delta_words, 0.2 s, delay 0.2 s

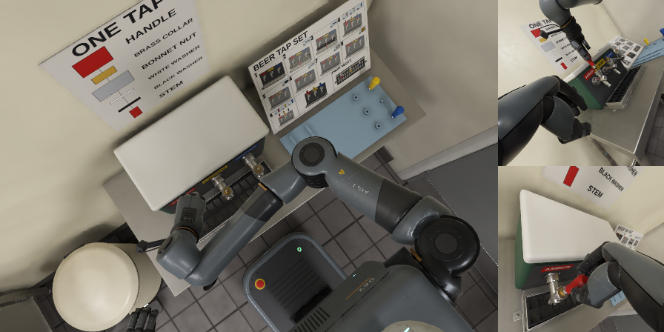R -152 1045 82, -1 100 0, 14 0 99, 16, tips 17 29 123, 25 62 124, 6 62 124, -14 43 57. L -259 1130 -201, 6 84 53, -6 54 -84, 22, tips 17 -27 123, 25 -66 124, 6 -66 125, -14 -66 121. Base. Camera 2107, 0 98 19, 100 0 0

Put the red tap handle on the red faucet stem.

R up 1 away 1 cw 17 open 5t500497500i500502500m500503500r500500500 L away 1 open 1t500501500i500500500m500500500r500500500 B500500500
